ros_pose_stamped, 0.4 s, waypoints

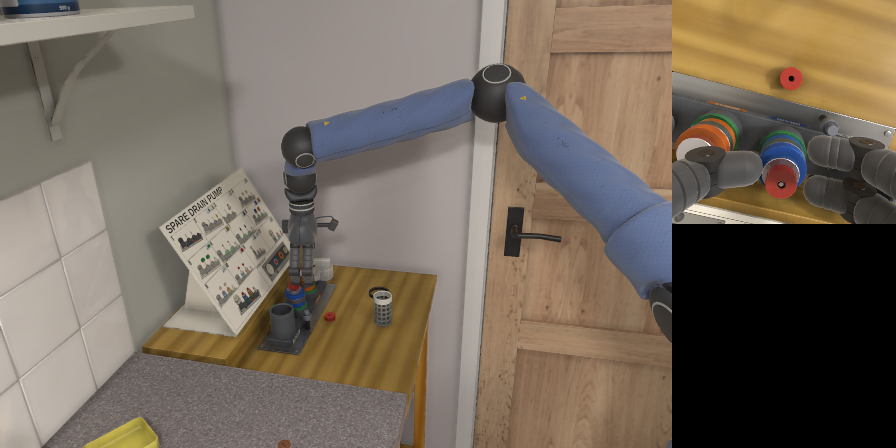R 635 -840 125, 1 0 -100, 22 98 0, 29, tips 0 -27 159, 15 25 160, -15 25 160. Base. Camera 701 365 795, -11 -91 -40, -99 14 -4
pose: {position: {x: 0.6355, y: -0.8398, z: 0.1247}, orientation: {x: 0.112, y: 0.994, z: -0.002, w: 0.007}}
gripper: {position: 0.0292}
thumb: {thumb_x: 0.0000, thumb_y: -0.0265, thumb_z: 0.1586}
index: {index_x: 0.0152, index_y: 0.0253, index_z: 0.1603}
middle: {middle_x: -0.0152, middle_y: 0.0251, middle_z: 0.1601}
base: {forward: 0.0000, left: 0.0000, turn_left: 0.000}

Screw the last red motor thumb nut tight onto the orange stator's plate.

pose: {position: {x: 0.5844, y: -0.8251, z: 0.0555}, orientation: {x: 0.017, y: 1.000, z: 0.000, w: 0.002}}
gripper: {position: 0.0290}
thumb: {thumb_x: 0.0000, thumb_y: -0.0272, thumb_z: 0.1581}
index: {index_x: 0.0152, index_y: 0.0258, index_z: 0.1603}
middle: {middle_x: -0.0152, middle_y: 0.0250, middle_z: 0.1606}
base: {forward: 0.0001, left: 0.0000, turn_left: 0.001}
